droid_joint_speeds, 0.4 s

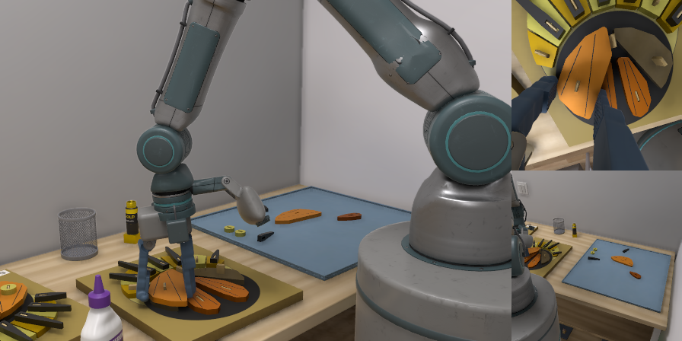R joints -51 38 120 -4 28 -109, 315 336 44, -3 -9 -99, -29 -95 10, 61. Torso joints 281. Base. Camera -544 663 472, 86 -46 -24, -47 -88 0

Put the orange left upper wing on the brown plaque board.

[0.00, 0.00, 0.00, 0.00, 0.00, 0.00, 0.15, 0.000, 0.000, 0.000, 0.000]
